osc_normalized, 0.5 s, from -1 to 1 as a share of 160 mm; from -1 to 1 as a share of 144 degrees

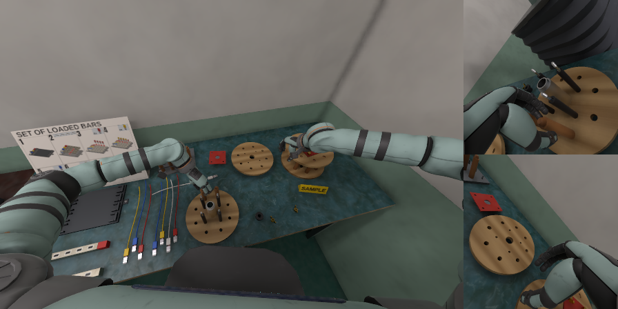R 509 -199 172, 0 0 -100, 94 34 0, 42, tips 13 12 105, 20 66 105, 6 67 106. L 366 139 96, 1 -1 -100, 44 90 -1, 27, tips 13 -20 104, 20 -59 105, 6 -59 105. Base. Head 3 49. Camera 80 4 662, 65 3 -76, 5 -100 0

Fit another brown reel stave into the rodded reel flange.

[0.000, -0.002, 0.000, 0.000, 0.000, 0.000, -0.06, 0.000, 0.000, 0.000, 0.000, 0.000, 0.000, 0.000, 0.000, 0.000, 0.148, 0.179, 0.529, 0.001, -0.002, 0.079, 0.32, 0.000, 0.000, 0.000, 0.000, 0.000, 0.000, 0.000, 0.000, 0.000, 0.000, 0.000, 0.000, 0.000, 0.000]
